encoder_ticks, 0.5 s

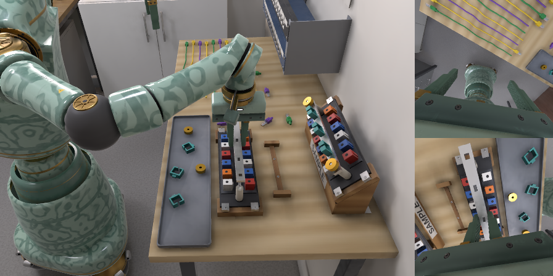R joints 105 62 -85 83 129 -117 -14, 562 -427 101, 0 0 -100, -96 27 0, 17. L joints 136 21 -99 101 -94 106 -136, 457 48 227, 0 0 -100, 0 -100 0, 110. Torso joints 205. Camera 360 -968 625, 18 72 -67, 96 -27 -4
3242,2749,1078,2989,3513,714,1891,17,3597,2283,921,3201,979,3249,503,110,205

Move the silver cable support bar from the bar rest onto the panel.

3230,2749,1080,2990,3500,729,1883,0,3597,2283,921,3202,979,3249,504,110,205
